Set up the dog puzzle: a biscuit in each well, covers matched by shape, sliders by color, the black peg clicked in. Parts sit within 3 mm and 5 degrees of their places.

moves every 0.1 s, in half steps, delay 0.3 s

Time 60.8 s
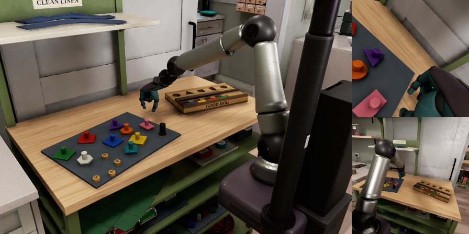C527 R477636540496600503414495550017t515524624i515570626m506543574r490540566l478539560e568543483

R435498356500502500500
R435496356
R435498356
R435500356500502500500
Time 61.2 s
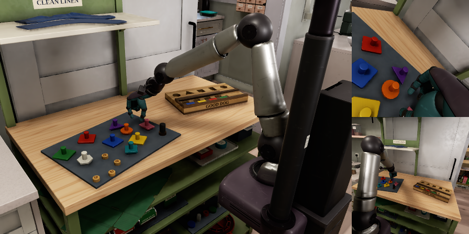C527 R466636518496600503414495551017t515524624i515570626m506543574r490540566l478539560e561540470

R436502358
R440508365
R446516380
R462528411e463516465
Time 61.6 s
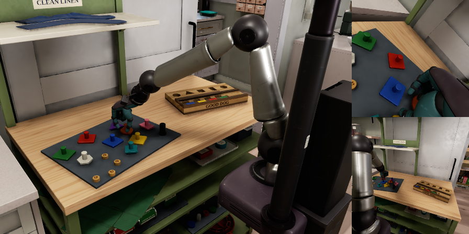C527 R456636496496600503414495551017t515524624i515570626m506543574r490540566l478539560e555540459

R476532445
R490528472
hold
hold
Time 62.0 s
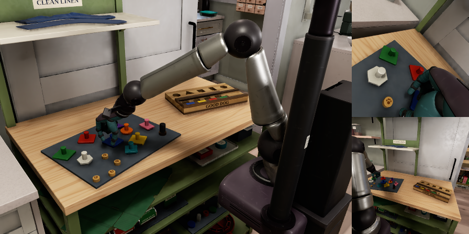C527 R446638477496600503415495552017t515524624i515570626m506543574r490540566l478539560e548542450

R504500499
hold
hold
hold
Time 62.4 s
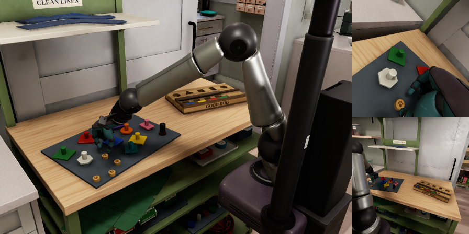C527 R445642473496600503415495552017t515524624i515570626m506543574r490540566l478539560e546543449

hold
R505498503
hold
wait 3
R504510499
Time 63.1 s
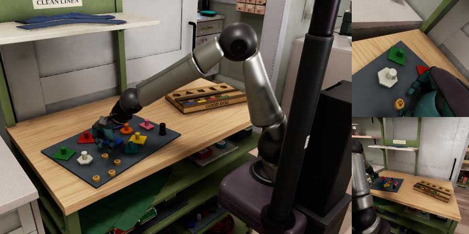C527 R445642474496600503415495552017t515524624i515570626m506543574r490540566l478539560e546543449

R504522499
R504534499
R502534499
R502528499499502502500
R502522499t500505500i500493500
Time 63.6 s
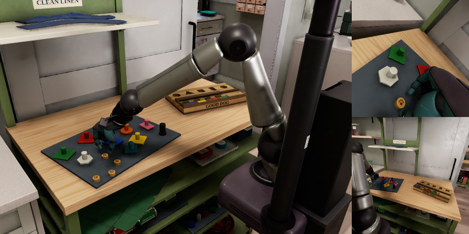C527 R445644474496600503415495552017t515524624i515570626m506543574r490540566l478539560e545543448

hold
R502508501500500500500t499505500i500494499
Ri500495499
Rt500509498i501488497m500500498r500500499l501501498
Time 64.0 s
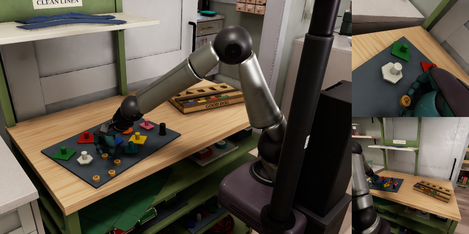C527 R445648473496600502415495552015t516525624i515569626m506543574r490540566l478539560e543545447

Rt502517495i503482494m500500497r500500497
Rt502519493i503482493m500500497l501500497
Rt501515495i502486495m500500497r500500497l500500497
Rt501512496i502489496m500500497r500500497
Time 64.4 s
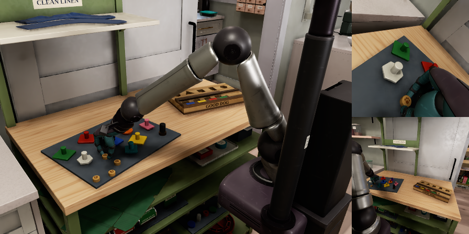C527 R445649474496600502415495552008t515529625i515561625m506543573r490540565l479539559e542545447

Rt501511497i502490497m500500497l500500498
Rm500500497r499500497l501501498
R502496499t501512497i501489497m500500497l501501498
R504482499m500500497r500501497l500501498
R505462503500504500500
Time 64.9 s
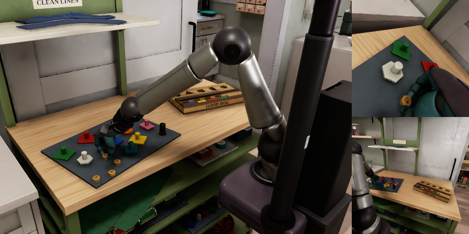C527 R445649474496600502415495552007t515530624i516561625m507543568r491540561l479540555e542545447

R515434514501510502500t501510497i502490496m500501498r500501498l500501498
R530414531501518502500t501508498i501491497m500501498
R554418555500526500500t501507498i501492498r499501499l500501499
R575432580500534500500t501511497i501490497m500501499
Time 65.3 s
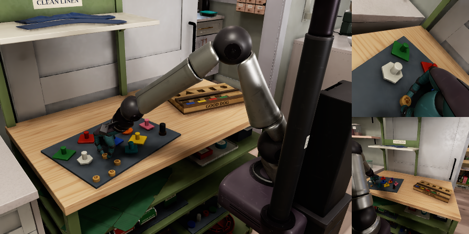C527 R445648474496600502415495552007t515530624i515561625m507543565r490541558l479541553e543545447

R594458600500542500500t501512496i502488496r500502499
R602478608500546500500t501512497
R606492613500548500500t501511497i502489497
R606498613500548500500t501512497
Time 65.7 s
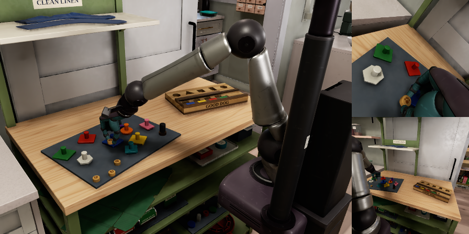C527 R451635481496600503422495562008t515530624i515561625m507545563r490542556l478542551e552540448

R606498615500548500500
R606498615499548498500t501511498
R606498615499548498500t501509498i501490497
R606498613501548498500t501508498i501491497
